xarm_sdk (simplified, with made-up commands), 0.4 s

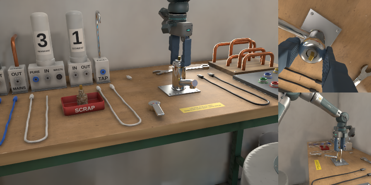R 557 166 109, 4 2 -100, 93 38 4, 47. Camera -399 479 360, 92 -16 -35, -19 -98 -3
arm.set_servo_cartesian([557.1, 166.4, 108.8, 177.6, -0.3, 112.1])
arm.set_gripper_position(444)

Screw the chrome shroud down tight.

arm.set_servo_cartesian([554.9, 147.9, 109.5, 177.3, 0.4, 59.9])
arm.set_gripper_position(357)
